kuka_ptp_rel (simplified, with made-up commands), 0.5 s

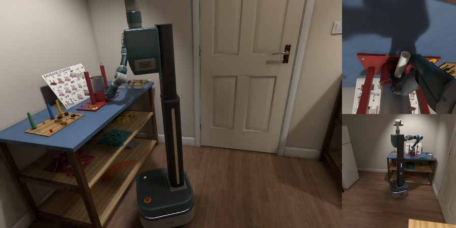R joints -32 95 -34 121 -18 -56 -15, 322 -495 841, 62 -77 -16, 19 34 -92, 55, tips 15 11 124, 24 81 125, 6 82 125, -10 40 66, -21 39 59. Torso joints 739. Base. Camera 89 1136 1349, -15 -89 -43, -98 19 -7

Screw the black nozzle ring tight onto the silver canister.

PTP_REL {A1 12.16, A2 -24.20, A3 -1.23, A4 -6.21, A5 -1.93, A6 -27.03, A7 -47.91}
GRIP(44.4)
SET_thumb({thumb_x 0.0, thumb_y 5.1, thumb_z 0.0})
SET_index({index_x 0.0, index_y -4.3, index_z 0.0})
SET_middle({middle_x 0.0, middle_y -5.4, middle_z -0.2})
